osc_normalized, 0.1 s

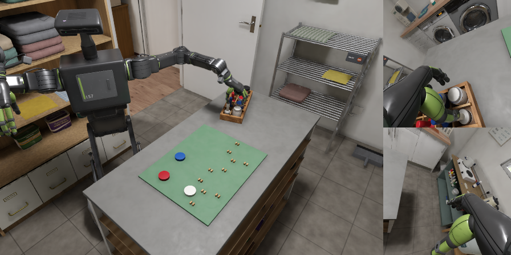R 410 -270 381, 0 0 -100, 100 0 0, 96, tips 15 -12 123, 21 106 124, 4 106 125, -13 107 122, -28 104 102. L 195 694 124, 0 1 -100, -47 -88 -1, 67, tips 15 -6 124, 23 -88 125, 7 -88 125, -10 -40 66, -21 -40 60. Base. Camera 1272 53 908, -74 26 -62, 34 94 0

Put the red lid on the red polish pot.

[0.000, 0.000, 0.000, 0.000, 0.000, 0.000, -1.00, 0.000, 0.000, 0.000, 0.000, 0.000, 0.000, 0.000, 0.000, 0.000, 0.000, 0.000, 0.000, 0.000, 0.000, 0.000, 0.096, -0.112, -0.002, 0.006, 0.005, -0.089, -0.39, 0.000, 0.000, 0.000, 0.000, 0.000, 0.000, 0.000, 0.000, 0.000, 0.000, 0.000, 0.000, 0.000, 0.000, 0.000, 0.000, 0.000, 0.000]
